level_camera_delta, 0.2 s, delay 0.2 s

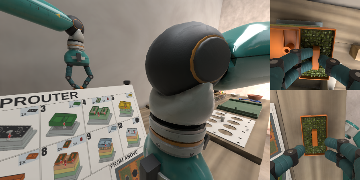R 48 227 98, 0 100 0, 52 -1 -85, 31, tips 0 -25 146, 12 23 147, -12 23 147. L -243 62 397, -1 100 1, 78 0 63, 7, tips 0 13 145, 12 -11 146, -12 -11 146. Base. Camera 312, 0 20 98, 100 0 0

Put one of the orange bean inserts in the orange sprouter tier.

R500500500500500500501t500500500i500500500m500500500 L495511477499501500493t500487495i500509496m500509496
